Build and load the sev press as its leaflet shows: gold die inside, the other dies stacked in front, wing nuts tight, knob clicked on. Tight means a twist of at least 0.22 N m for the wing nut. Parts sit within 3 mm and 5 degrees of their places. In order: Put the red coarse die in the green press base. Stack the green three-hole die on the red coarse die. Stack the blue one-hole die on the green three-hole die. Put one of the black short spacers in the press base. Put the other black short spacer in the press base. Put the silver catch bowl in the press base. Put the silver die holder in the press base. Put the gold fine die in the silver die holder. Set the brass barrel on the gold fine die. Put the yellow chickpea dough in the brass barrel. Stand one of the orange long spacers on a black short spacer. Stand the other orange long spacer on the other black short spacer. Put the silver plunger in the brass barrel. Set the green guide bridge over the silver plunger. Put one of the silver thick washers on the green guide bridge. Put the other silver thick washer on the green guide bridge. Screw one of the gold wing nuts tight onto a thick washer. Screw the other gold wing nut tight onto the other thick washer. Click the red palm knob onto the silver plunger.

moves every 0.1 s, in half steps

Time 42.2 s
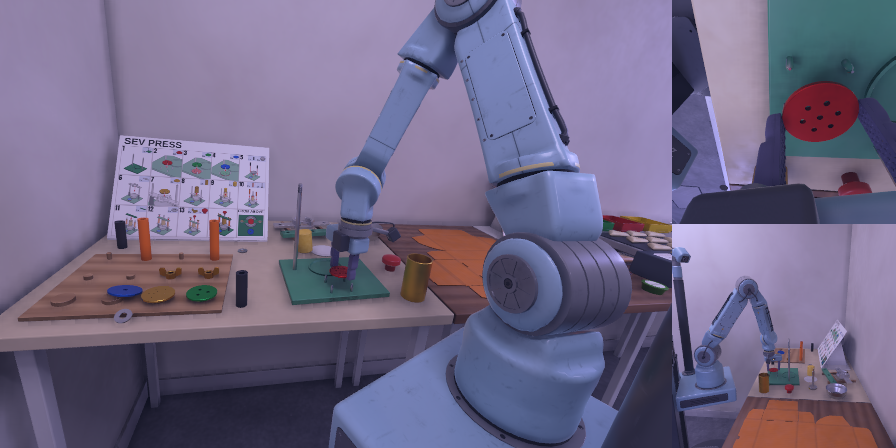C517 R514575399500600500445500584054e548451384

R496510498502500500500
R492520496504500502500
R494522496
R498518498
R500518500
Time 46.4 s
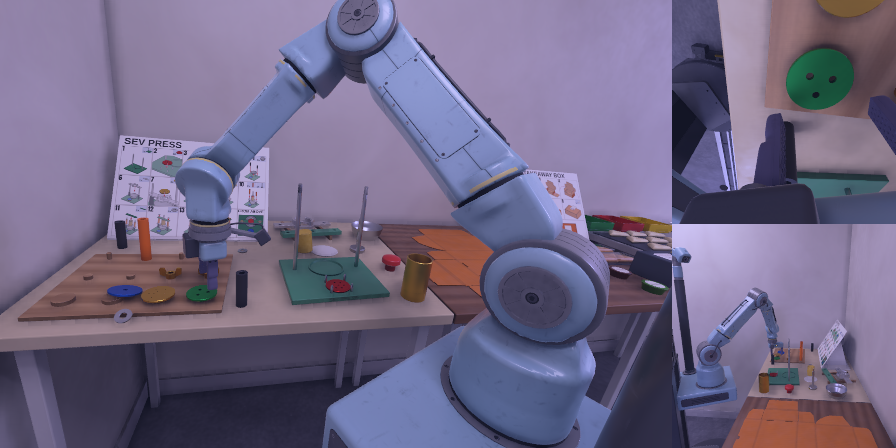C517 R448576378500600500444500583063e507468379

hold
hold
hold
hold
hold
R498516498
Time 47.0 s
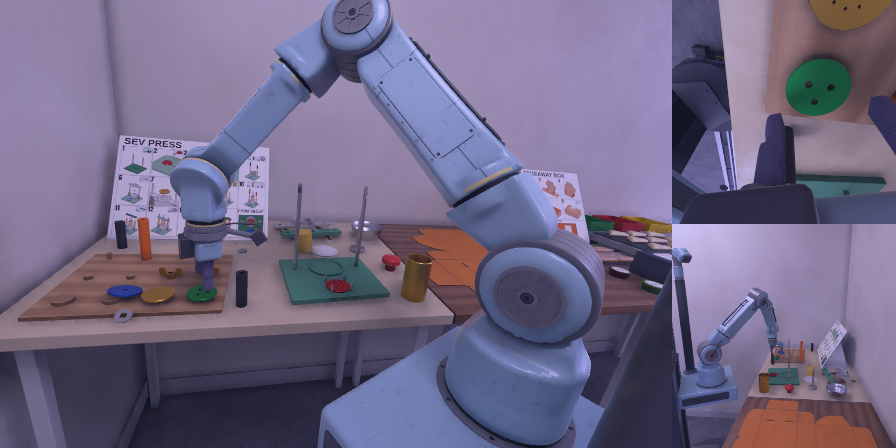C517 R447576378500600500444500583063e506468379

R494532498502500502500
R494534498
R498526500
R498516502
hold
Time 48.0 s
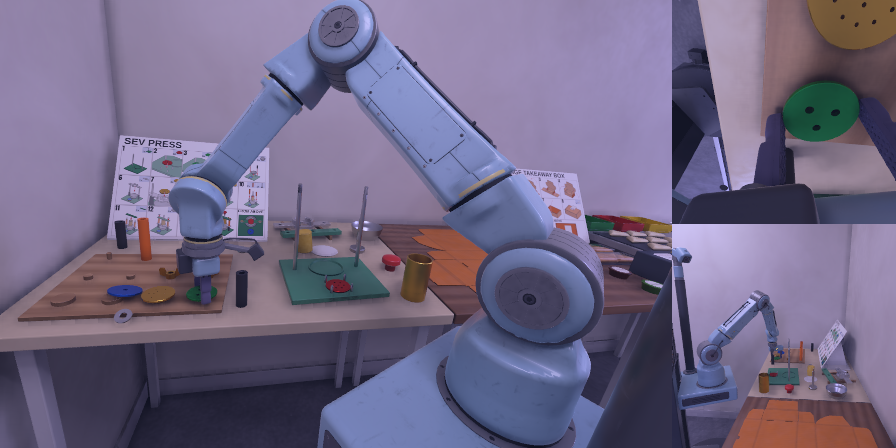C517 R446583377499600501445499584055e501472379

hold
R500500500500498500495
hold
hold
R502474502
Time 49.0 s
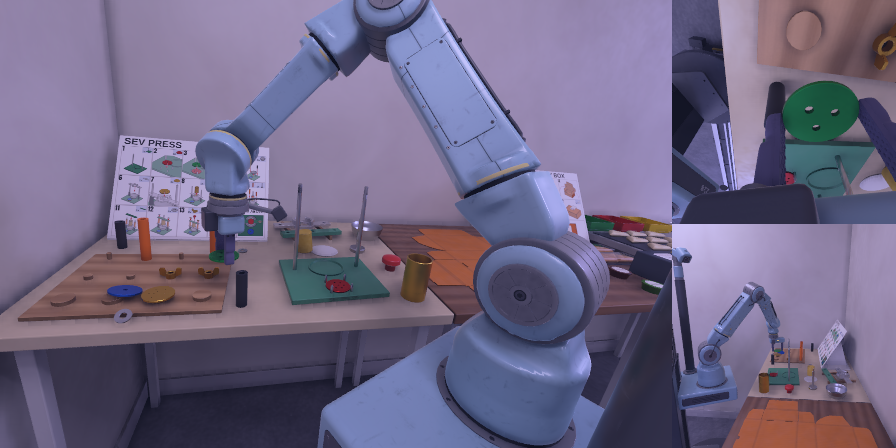C517 R457564384499600501444498583055e516460378

R598468537
R610486534
R612506530500502500500
R612518528
R612530526
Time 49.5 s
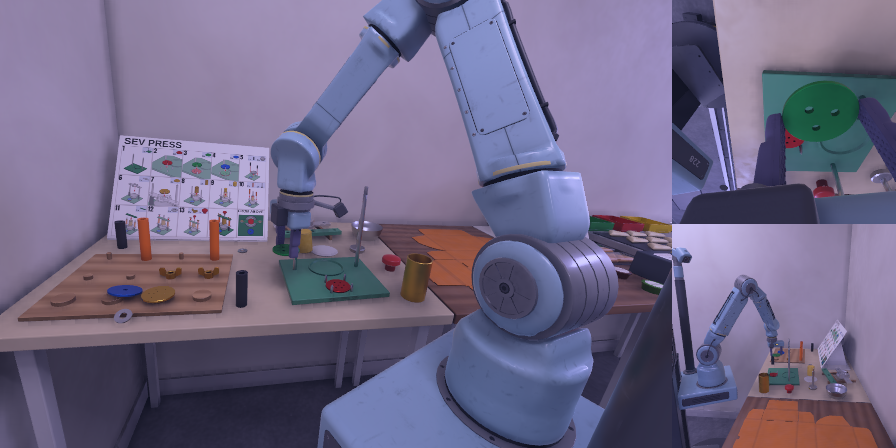C517 R487563393499600501445498584055e536450377

R612538524500500498500
R603542522
R589542519
R571538514
R544528508
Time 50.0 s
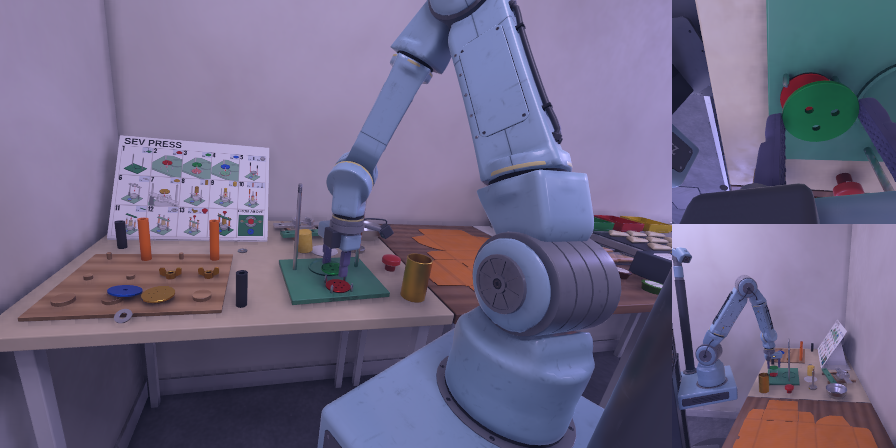C517 R509573398500600501445499584055e544450381

R522516505
R510508503500502500500
R504502502
hold
hold
hold
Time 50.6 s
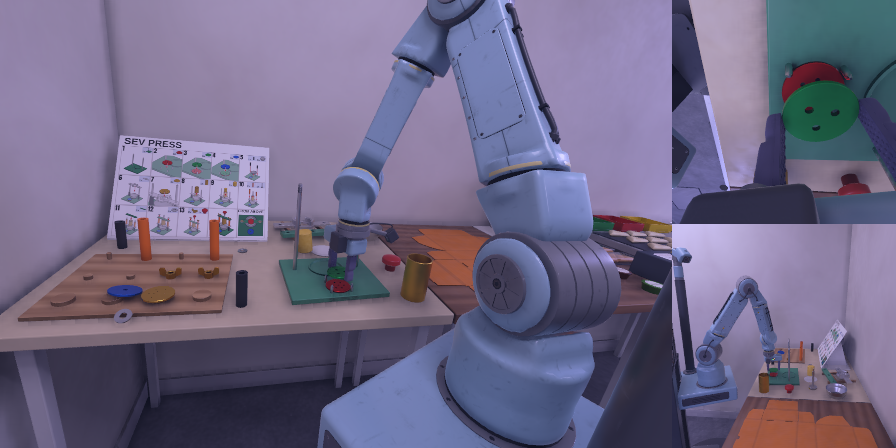C517 R513576398500600501446499584055e544451383

R500510498
R502520496
R502524496502500500500
R500522500
R500520500
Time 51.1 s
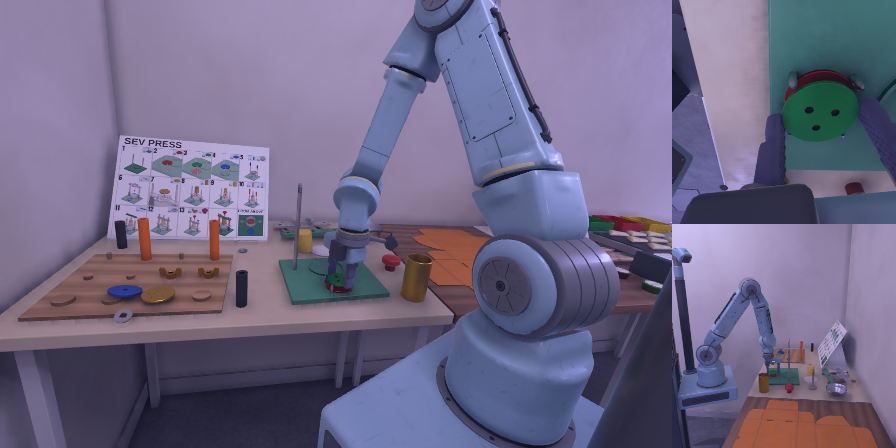C517 R513580398500600502446498584055e540453384

R500518500
R500512500
R500504500
hold
hold
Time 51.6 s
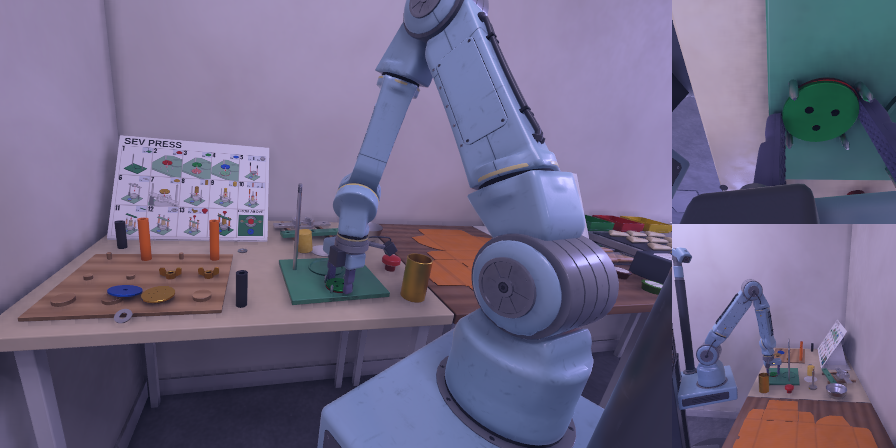C517 R513583398500600502446498584055e537455385

R500500500500500500510
R500500500500500500508
hold
hold
hold
hold
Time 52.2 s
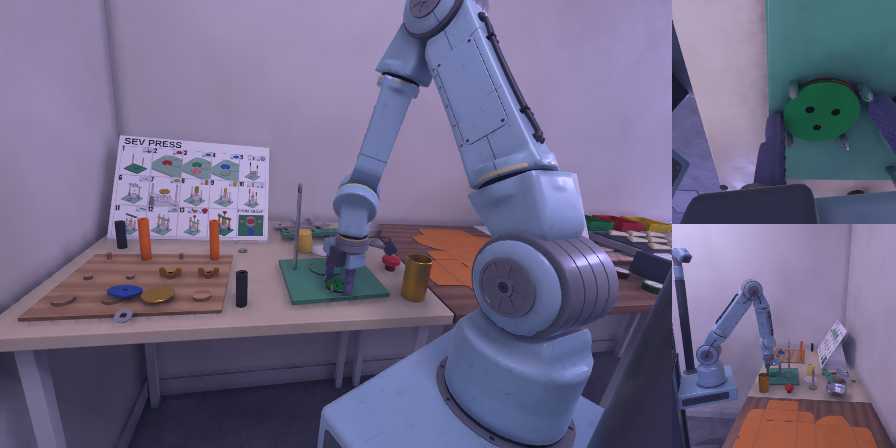C517 R513583398500600502446498584063e537455385

R502486498
R502472498
R496460496498506500500
R486454495498516500500
R469446490496534500500
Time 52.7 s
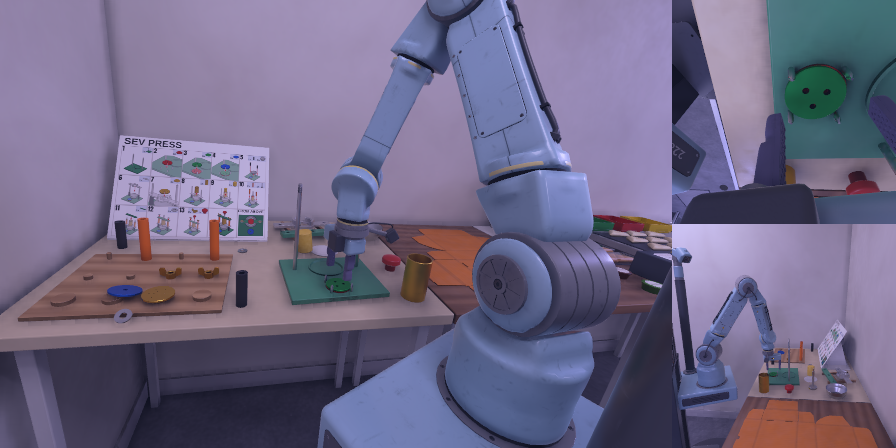C517 R511573397500600501453499588063e544450381

R449444487496552502503
R429454486494566500500
R415466483492572500500
R403476483492574500500
R397484484492574498500e446516499
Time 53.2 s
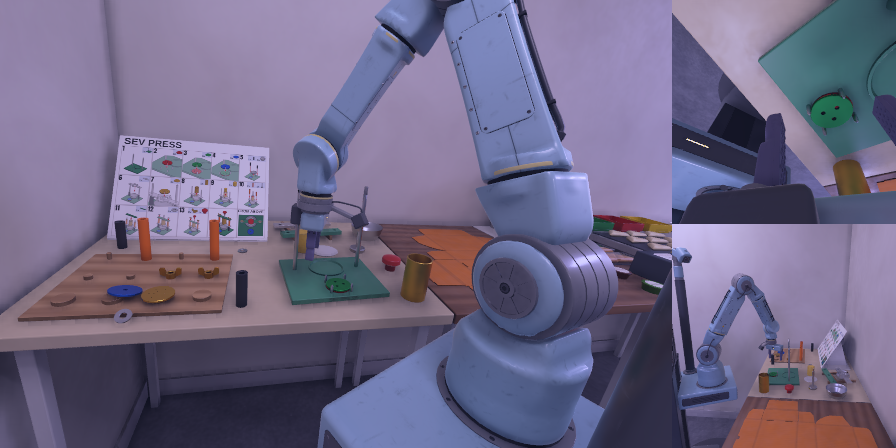C517 R492563393498600496509504600066e539448374

R389492484492574496500e438522503
R389498486492574496500
R385502488492574496500
R383506491492574496500
R384512495492574494500
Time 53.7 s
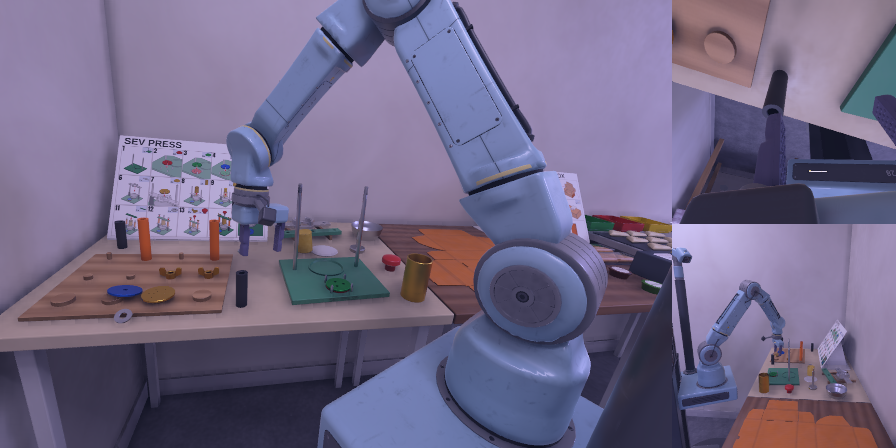C517 R462563389496599490571510570066e519456374

R384516495490574493500
R384522499490574493500
R386526500492574492500
R392528502492572492500
R396528504489574491500
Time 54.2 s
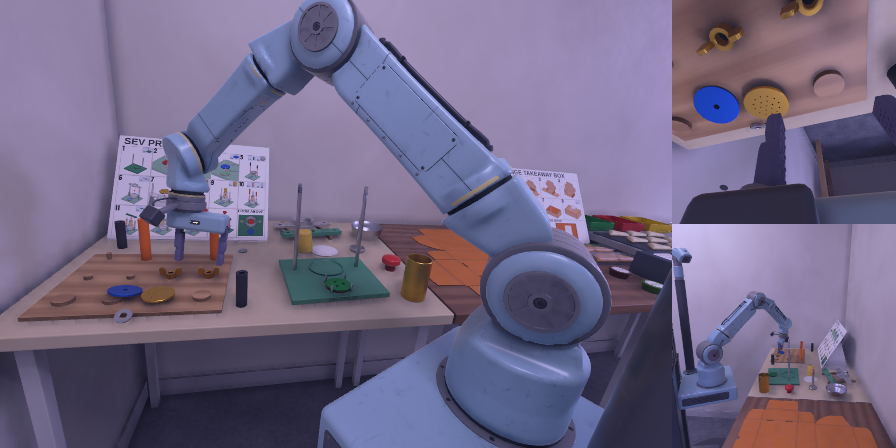C517 R428569388494599484600506500066e496472371

R404530503489574491500
R412530501489572489500
R424526500489572489500
R436524502489568489500
R458516500491552490500
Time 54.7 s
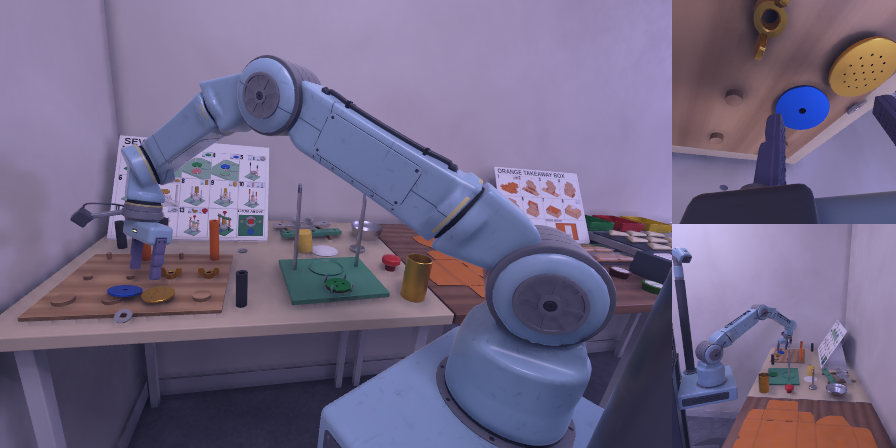C517 R407576388493597478579492439066e480493368

R476512499494538494500
R488506499498522498500
R494502500500510498500
hold
hold
hold
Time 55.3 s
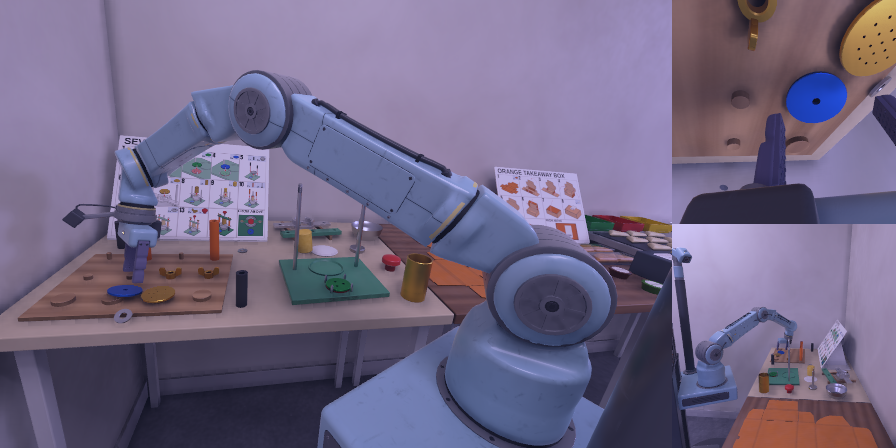C517 R405577388492597477569489428066e477497367

hold
R494516492500500502497
R487530487
R487534485502500500500
R493526490
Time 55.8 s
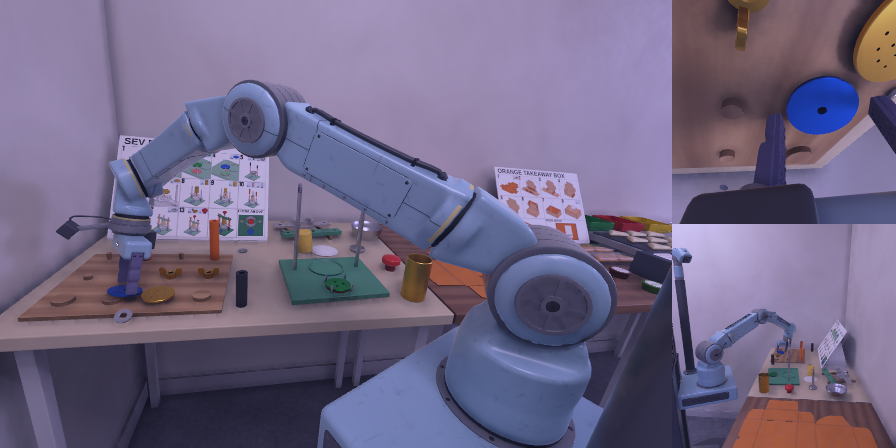C517 R403583385492597478569490428063e476500366

R498514494
R502506496
hold
hold
hold
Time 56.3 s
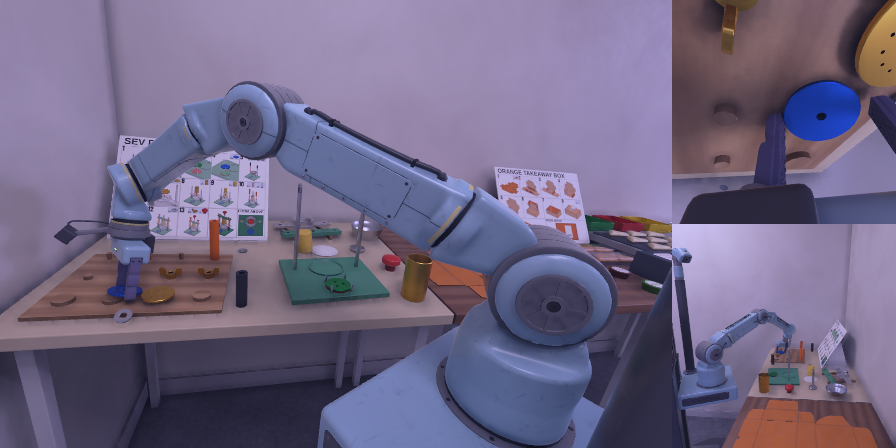C517 R403584384491597478569490428063e475501366

R500500500500500500489
hold
hold
R500500500500500500495
hold
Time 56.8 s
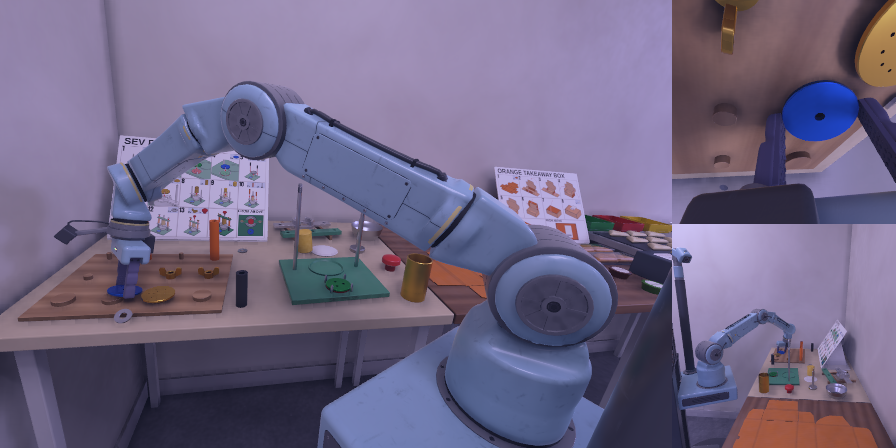C517 R403584384491597478569490428054e475501366

hold
R502478502
R508456504
R529436508500498500500
R551432515502496500500
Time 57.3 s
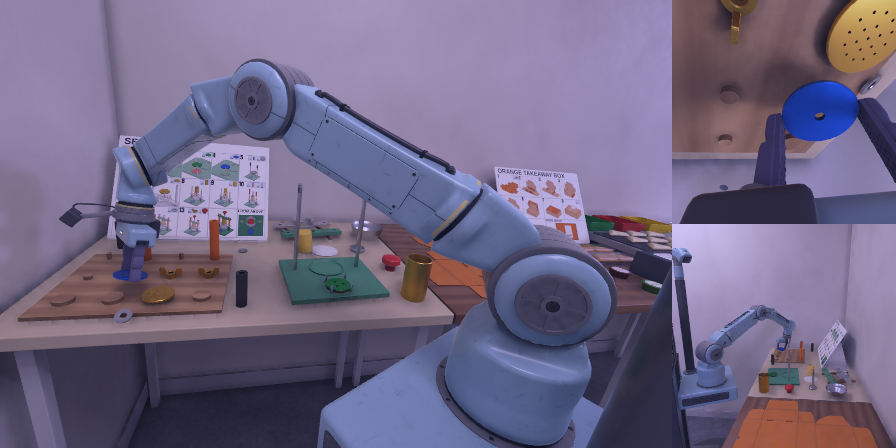C517 R407574386491597478570490429054e478494365

R577434520504492502500e559406509
R599444522504486502500
R616460524506478500500
R619476521510472499500
R621488519510468501500
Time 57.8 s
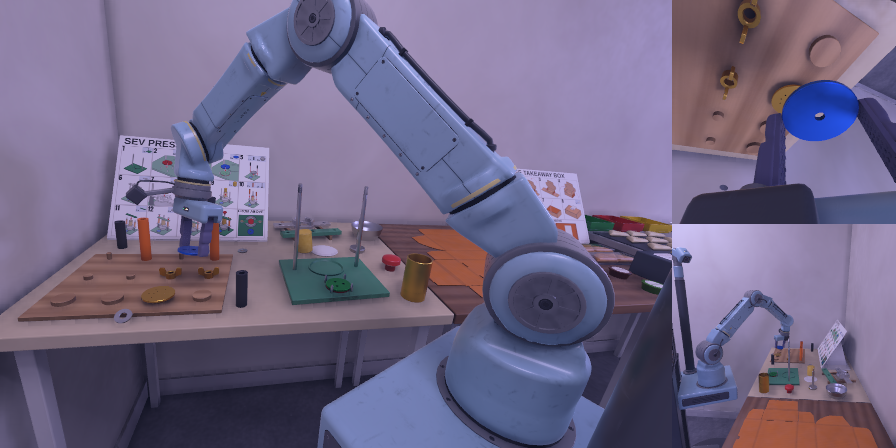C517 R435563392493598484582496443054e496470367

R623498519510466501500
R625506519512466499500
R623512519512464499500
R621516521512464499500
R621520523510464497500
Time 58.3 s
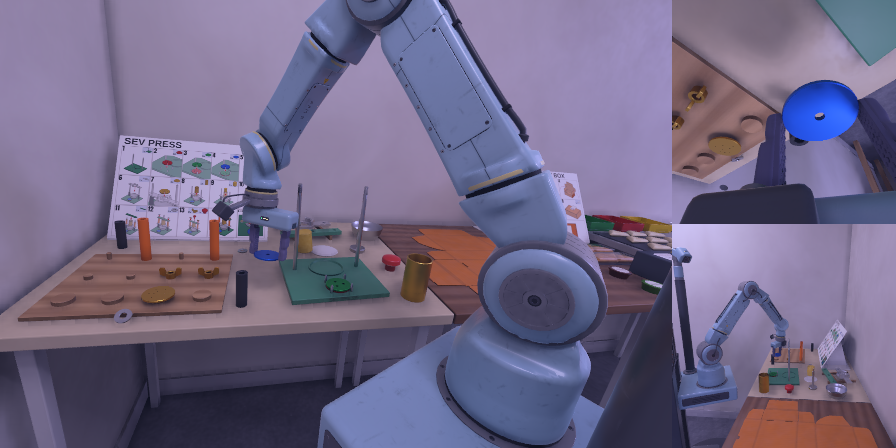C517 R468566397496600493596502472054e514456368

R619522521510464497500
R617526521510464497500
R611528520510468497500
R603530518508472498500
R577526512506482498500
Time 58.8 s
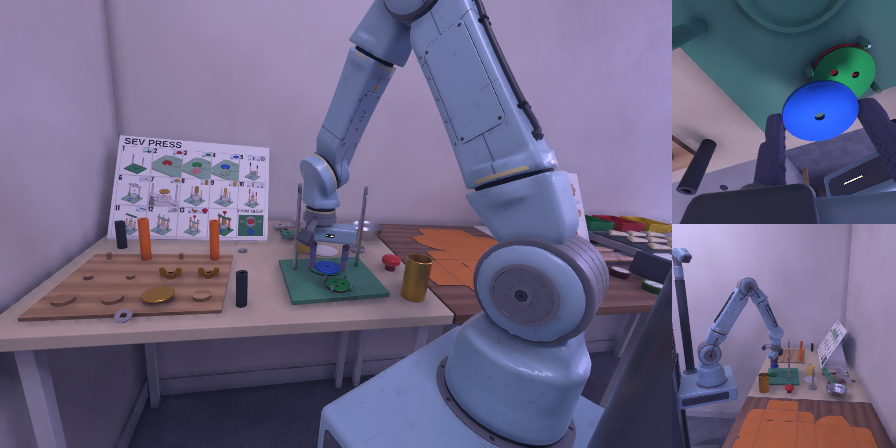C517 R497573403499600500600501502054e526452373

R548520505504490498500
R524512503
R512506503500498498500
hold
R502502500
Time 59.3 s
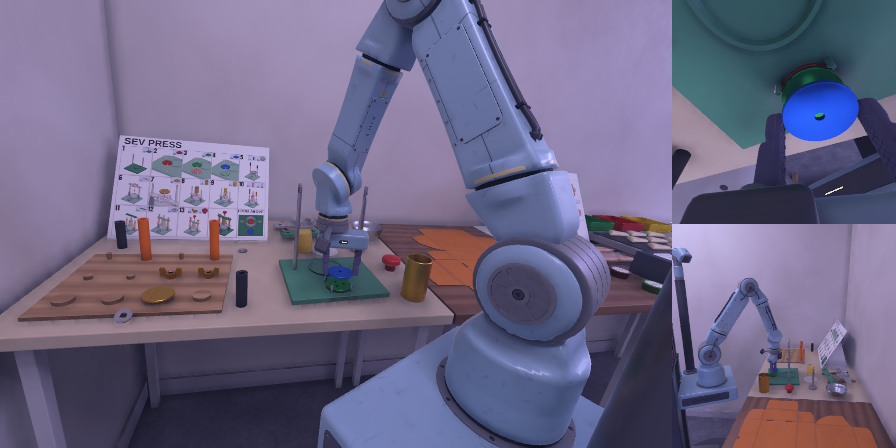C517 R502576404500600501600500505054e528452375

hold
hold
R498508498
R496518496500500498500
R496522498
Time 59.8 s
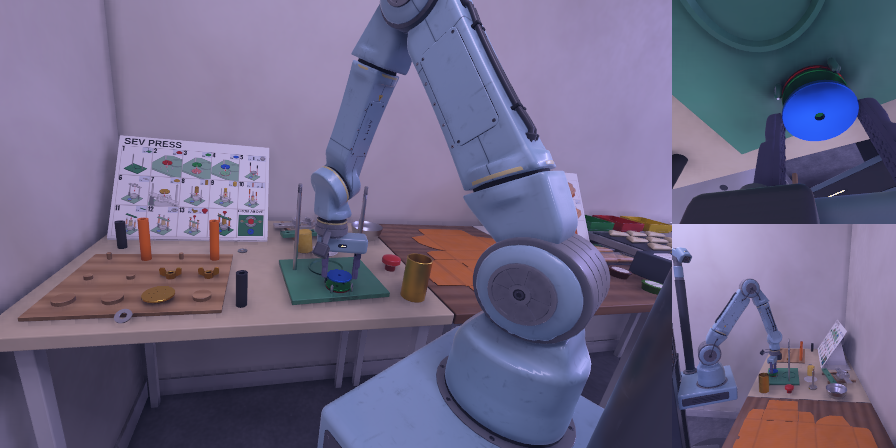C517 R502578403501600501600499505054e526453376

R498520500
R500518500
R500516500
hold
R500502500
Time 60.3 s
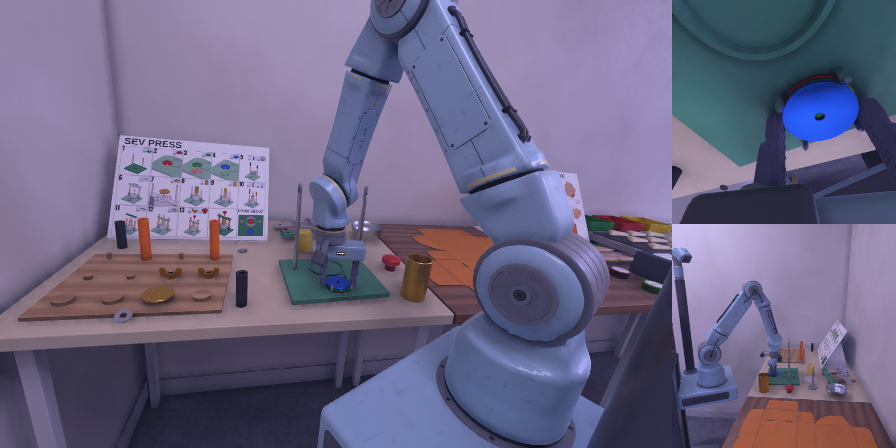C517 R502582403501600501600499505054e523456378

hold
hold
R500502500500500500510
R500502500500500500508
hold
hold
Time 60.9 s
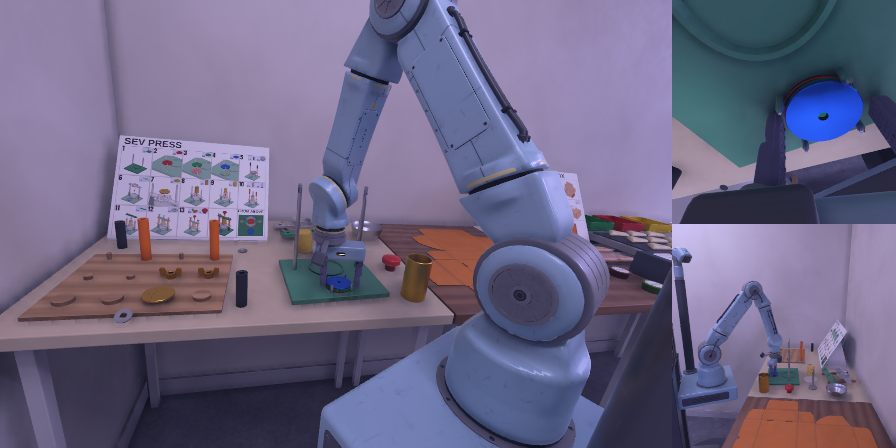C517 R502582403501600501600499505062e523456378

hold
hold
R498486500
R494472498
R486458497
R474452495
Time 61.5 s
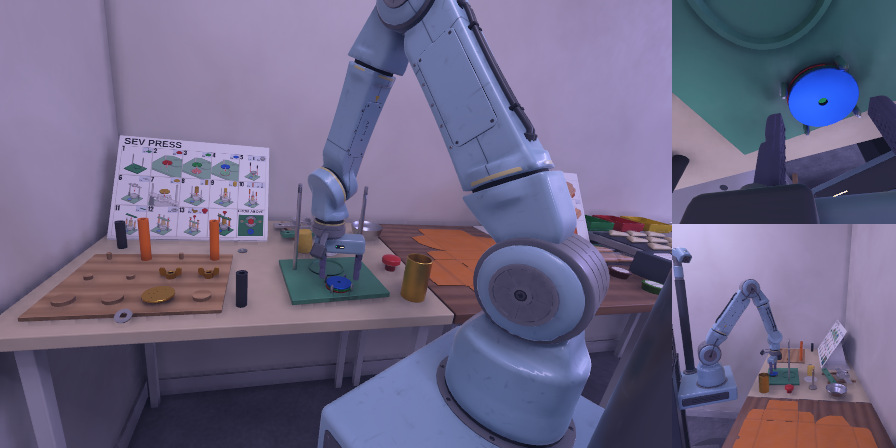C517 R500577403501600501600499505062e525453375

R448450493500504502500
R422452494500510506469
R400458500503524514500
R388466508503538520500
R381474517501548526500e472512498
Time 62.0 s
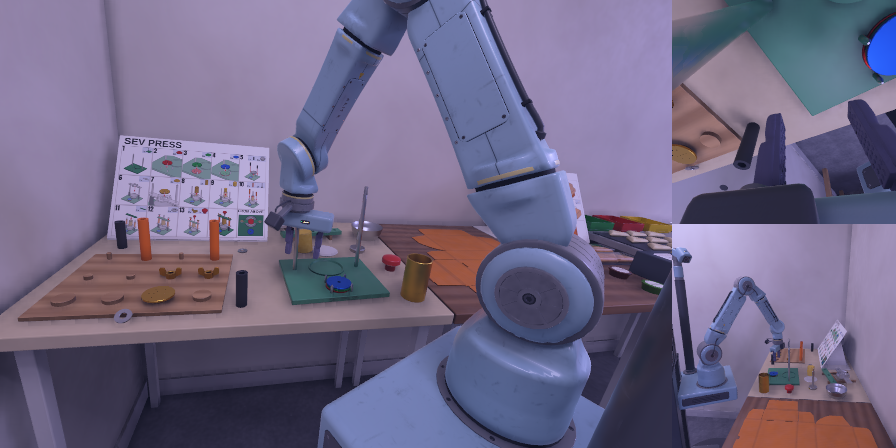C517 R482565402494600503599506492048e522451367

R381480525500554530500e470518506
R382482531498560532500e466522508
R380484533494564536500
R382484537490564539500
R382480539486564541500
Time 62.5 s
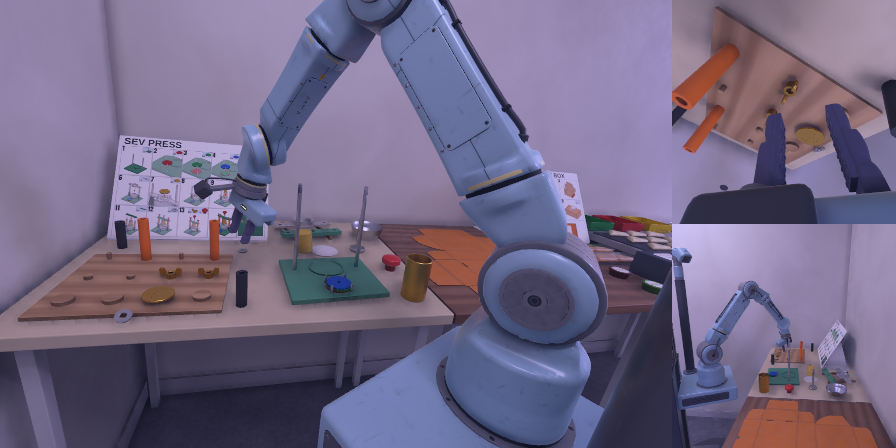C517 R450560409469595509576531443031e513457369

R382478541482562543500
R384478543480558543500
R386478546476556543500
R386478544472554544500
R388482546470550544500
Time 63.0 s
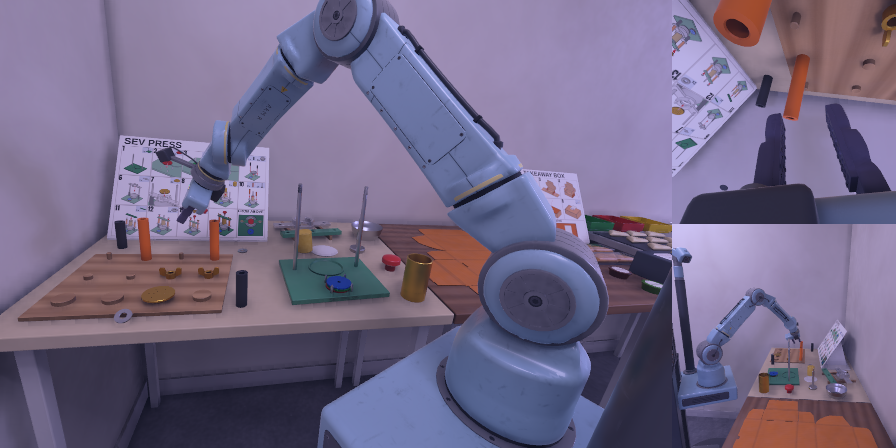C517 R415553421440578518514532406031e503468375

R388490546472544542500
R389502550472538540500
R391514550474532536500
R401530548477524527500
R414544541485516519500
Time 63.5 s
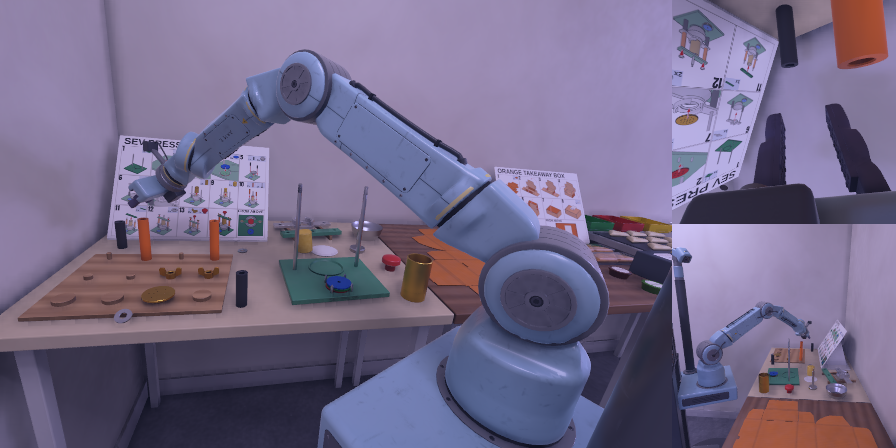C517 R386554432424561522476505403031e488490382

R438546532493510512500
R459538522
R481522513
R494510506500500502500
hold
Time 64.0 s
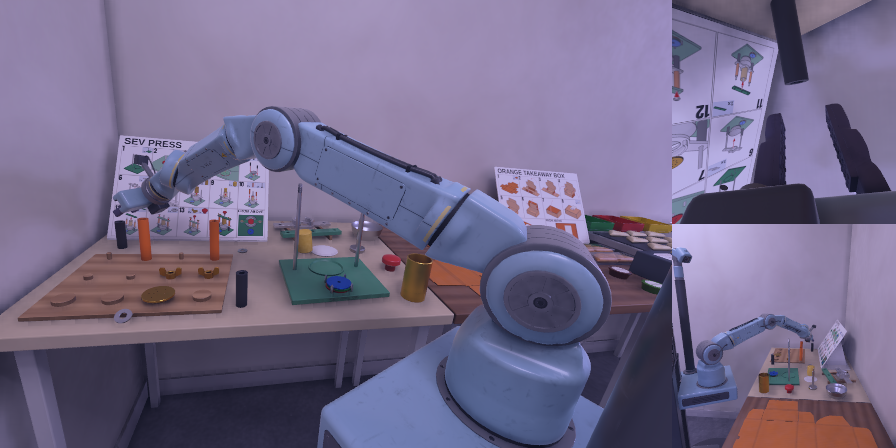C517 R376562437421557523472500404031e481507383

hold
hold
hold
R478512505502496502497
R457522510502494504497
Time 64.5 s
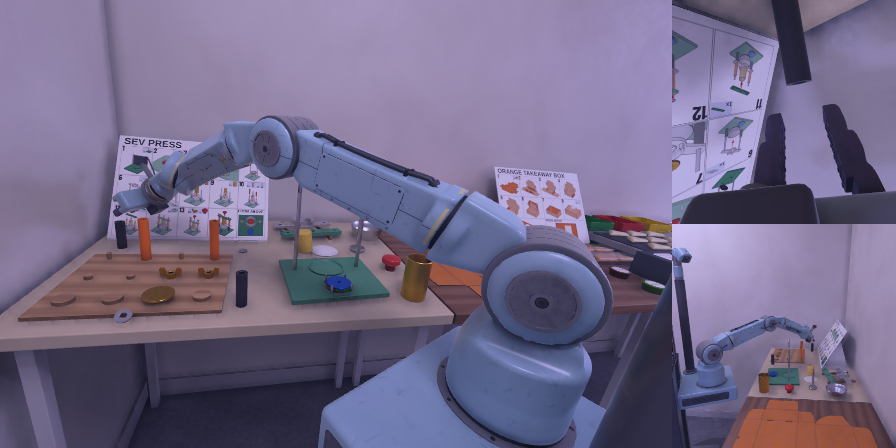C517 R373563438420556522473500404028e480510383

R460534506500494504500
R478532501500496504500
R492532502
R496536500
R500522498
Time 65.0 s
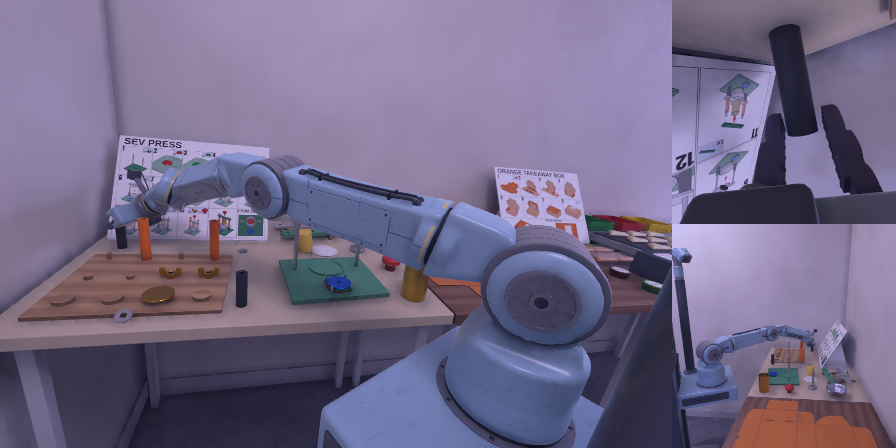C517 R368572438419555520476500403028e477527384

hold
R500498500
hold
R500500498500500500486
hold
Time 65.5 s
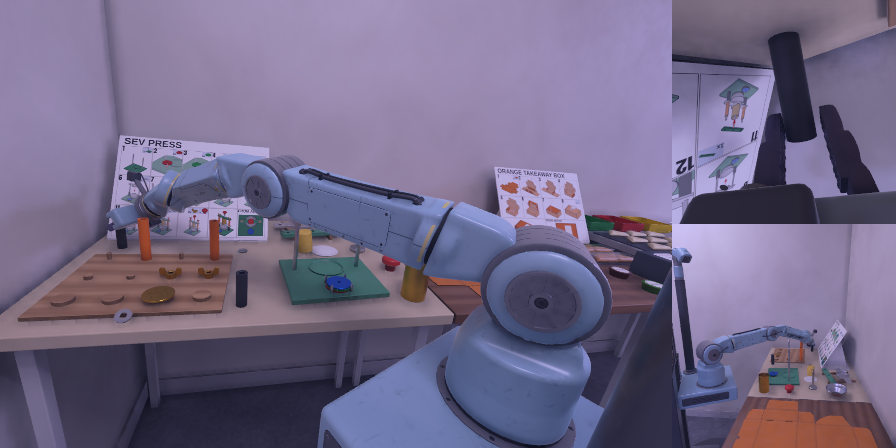C517 R369572438419555520476500403023e477527384

R500500500
hold
hold
hold
R500500500500500500490
hold
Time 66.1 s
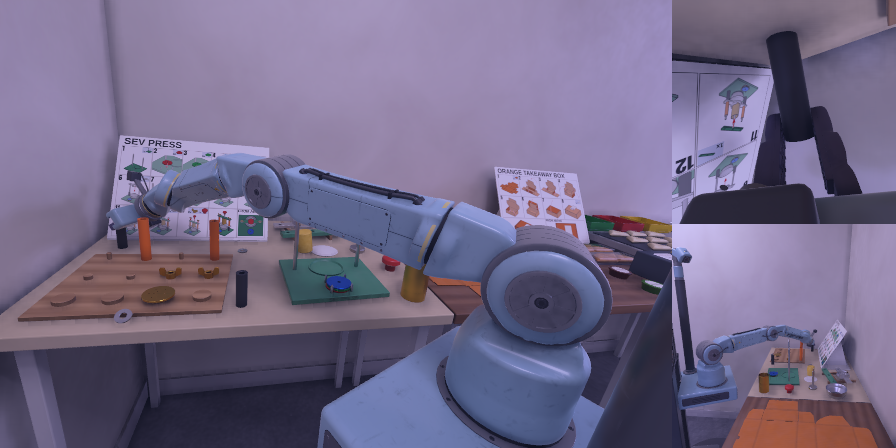C517 R368572438419554520476500403020e477527384

hold
hold
hold
R500476500
R502450500500498500500
R514434497502494496500
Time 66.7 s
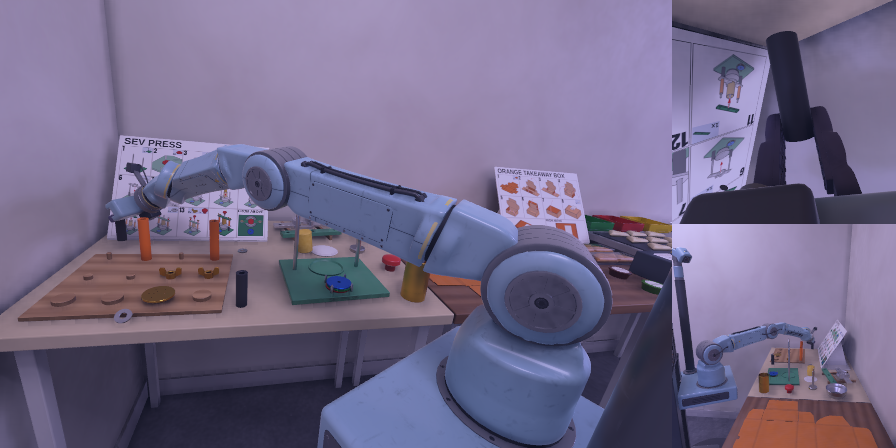C517 R369566438419555520477500403020e477523384

R532434494503488490500
R559430487503478484500
R583430481503466478500
R601434476503458474500
R609442476503452474500
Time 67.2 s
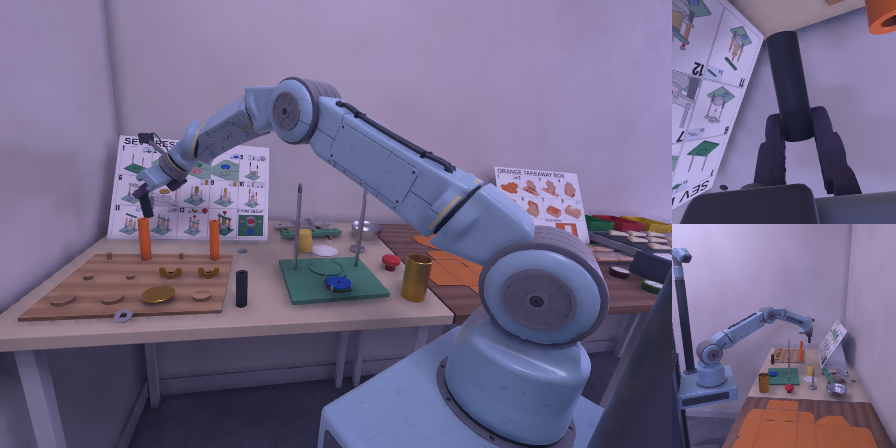C517 R389548433427568501504506400020e487496385

R613448476501448478500
R615452476497444480500
R617454475495440484500
R619454475493436488500
R617452475490436493500
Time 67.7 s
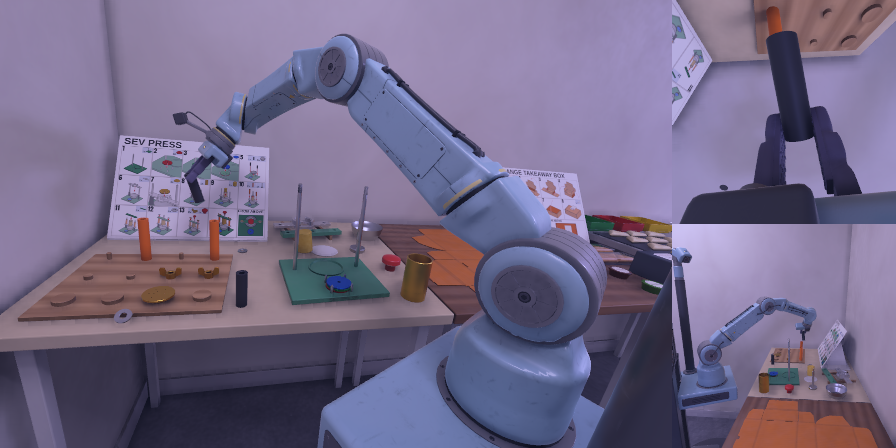C517 R420535427446577465555501417020e504479390

R617446477488438497500
R615446478484440503500
R615444478482442507500
R613444478480446509500
R613444478481452511500
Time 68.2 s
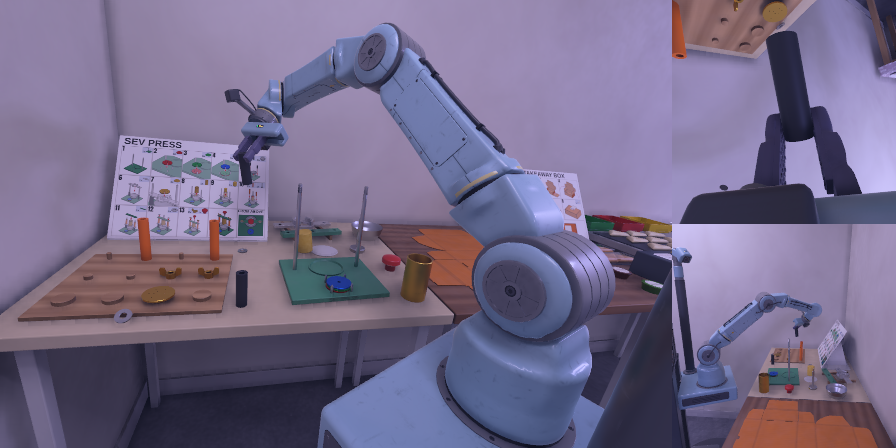C517 R451520421470568433589496455020e520472397

R607450478481458513500
R597454481481464513500
R571466484484474509500
R547478489488484507500
R528488494
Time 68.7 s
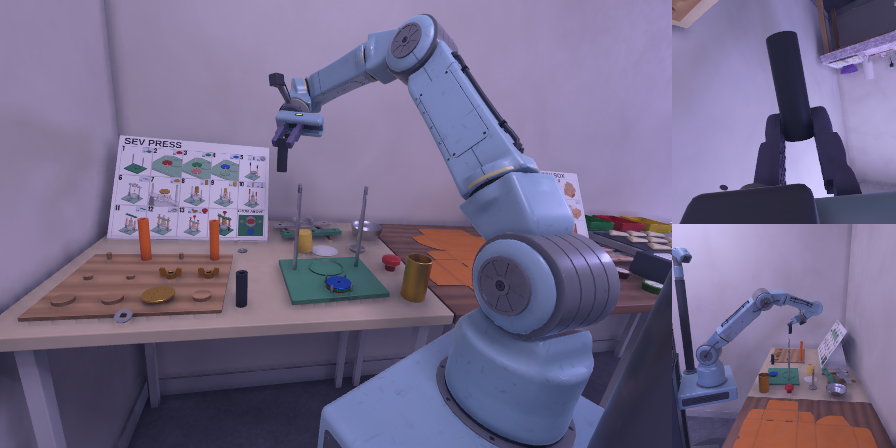C517 R470511417482556419597500478020e534467399

R514496499498496502500
hold
R502500500
hold
hold
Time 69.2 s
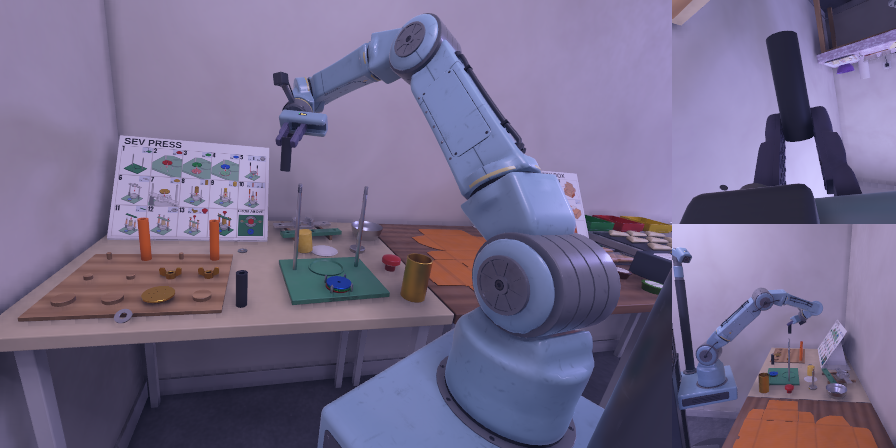C517 R472511417483555419598500479020e535467400

R514508503
R532518506
R540520508
R534520506500500498500e524496505
R522520503e516500505
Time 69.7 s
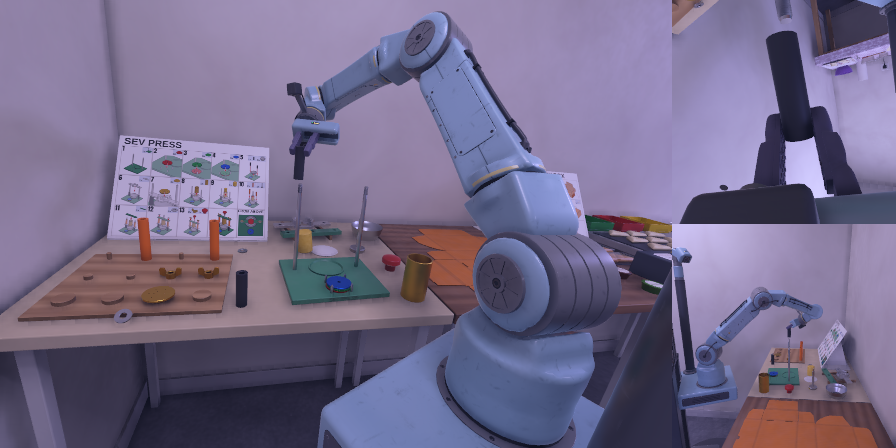C517 R480515418483555419598500479020e540465400

R508522502
R500528500
R500536500
R500550500502500500500
R500564500
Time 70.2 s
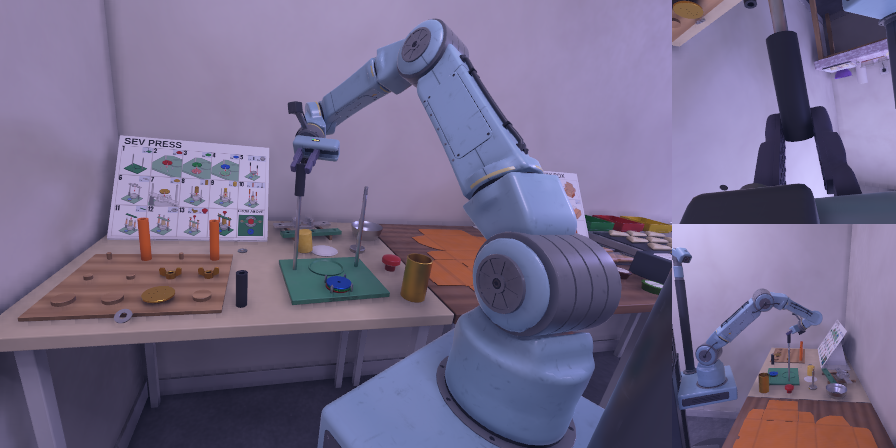C517 R480526418483556419598500479020e539467402

R500572500
R500574500
R500572500
R500572500
R500574500
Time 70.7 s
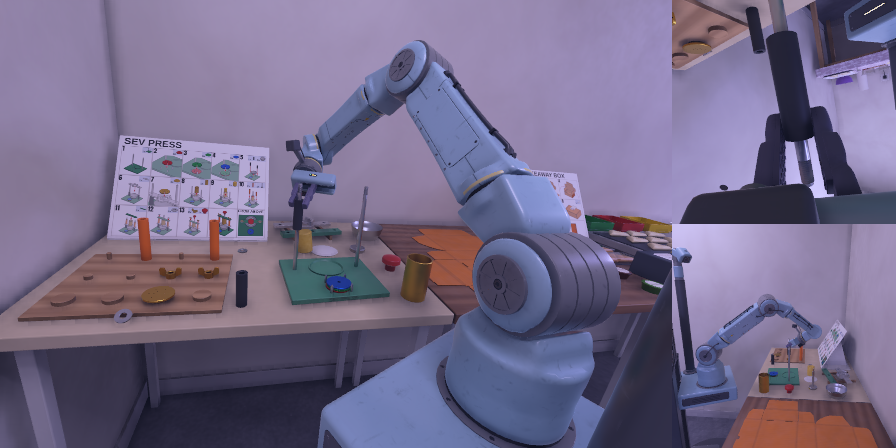C517 R480546418483556419598500480020e536474407

R500572500
R500572500
R500570500
R500564500
R500556498
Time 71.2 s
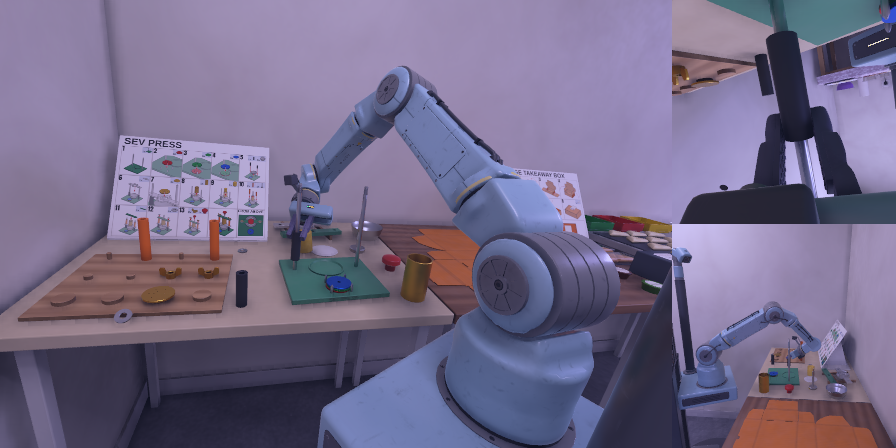C517 R480564418483556419598500480020e532484413

R500542500
R500526500
R500514500
hold
hold
hold
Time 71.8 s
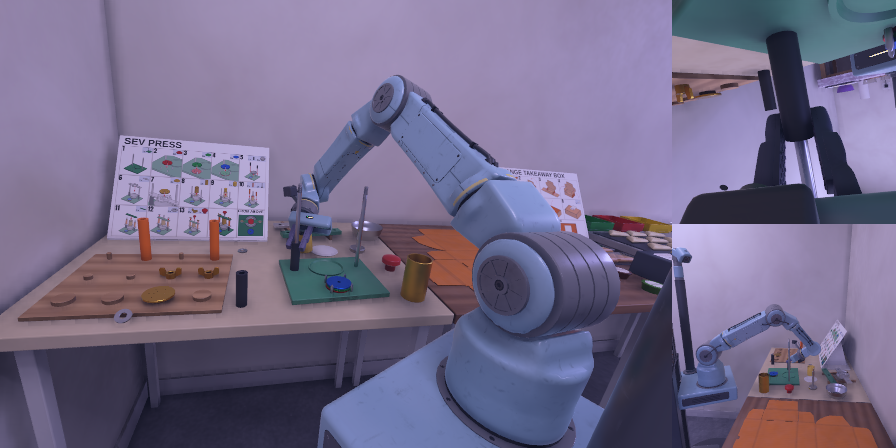C517 R480570418483556419598500480020e531488415

R500498500500500500510
R500500500500500500508
R500500500
hold
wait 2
R501492512
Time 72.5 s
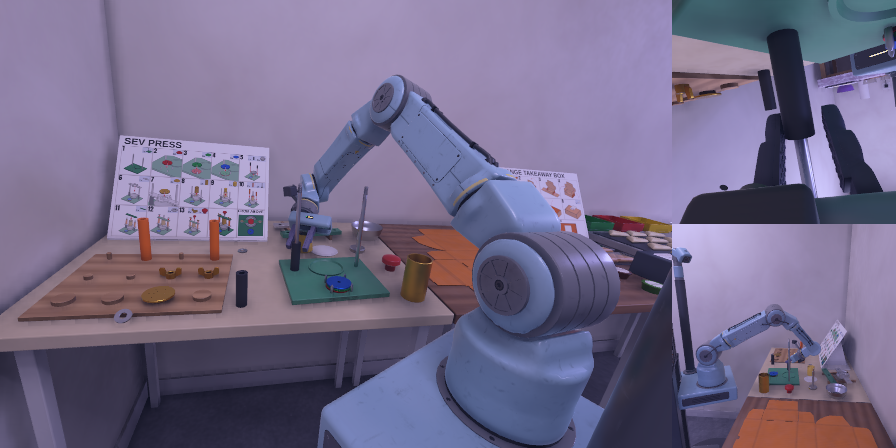C517 R480569418483556419598500480028e531488415

R501482526
R504474540
R503472546
R488478539506498500500
R465484526510496499503
